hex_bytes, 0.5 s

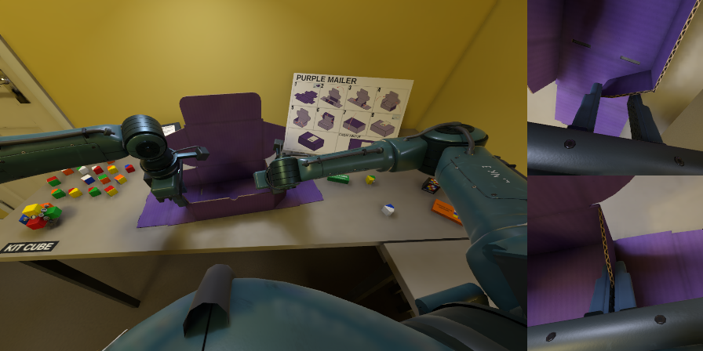R 17 412 411, -14 75 64, 97 -2 24, 3. L -221 369 309, -6 98 18, 23 19 -95, 32. Base. Head -13 43. Camera 444, 0 69 73, 100 0 0

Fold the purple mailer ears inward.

800800800800800800FFFB308E27FF5B48027F1B63800803802800800
